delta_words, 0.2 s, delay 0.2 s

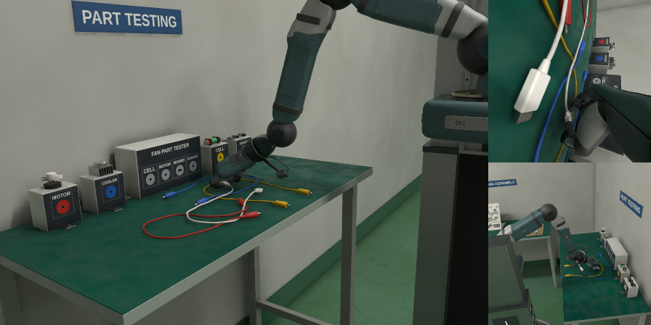R -67 344 1168, -27 69 67, -92 2 -39, 3, tips 14 34 106, 20 58 108, 6 45 62. Base. Camera 1148, -1 24 97, 100 3 0

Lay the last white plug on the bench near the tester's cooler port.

R right 1 down 2 near 1 tipaway 0 open 5t500495501i497504500m500499501 B500500500
